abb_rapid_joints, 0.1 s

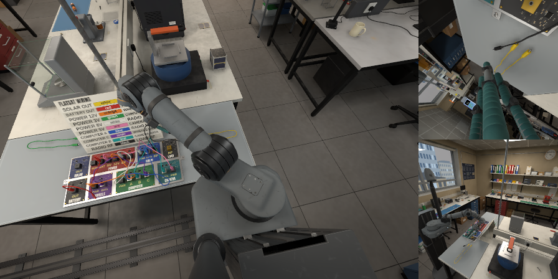R joints -46 7 69 69 -51 108 -139, 418 208 997, -36 -67 -65, 30 57 -76, 28. Torso joints 894. Base. Camera 3 158 1708, 46 -8 -89, -17 -98 0
MoveAbsJ [-46.2,6.7,69.3,69.3,-51.3,108.0,-139.3], vmax, fine, tool0;
g_MoveTo 28.3;
Set_torso [893.7];
Set_base [0.0,0.0,0.0];

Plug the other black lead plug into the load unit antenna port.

MoveAbsJ [-46.1,5.1,77.8,66.0,-52.9,104.3,-137.6], vmax, fine, tool0;
Set_base [0.0,-0.1,0.0];
